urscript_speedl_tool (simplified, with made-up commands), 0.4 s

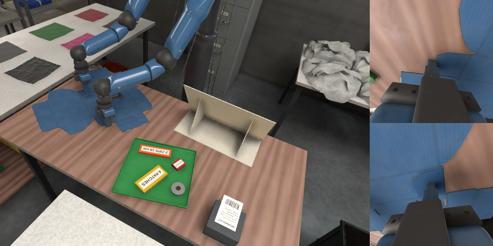R -451 843 1038, 0 100 0, -58 0 81, 0. L -277 851 798, 0 100 -1, -58 1 81, 0. Base. Camera 863, 9 70 70, 99 -12 0

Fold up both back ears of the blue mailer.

right: speedl(in_tool([-0.001, -0.001, 0.001, 0.00, 0.00, 0.00]), a=5)
right: rq_move(255)
left: speedl(in_tool([0.000, 0.016, -0.053, 0.00, 0.00, 0.00]), a=5)
left: rq_move(255)
set_base([0.000, 0.000, 0.000])
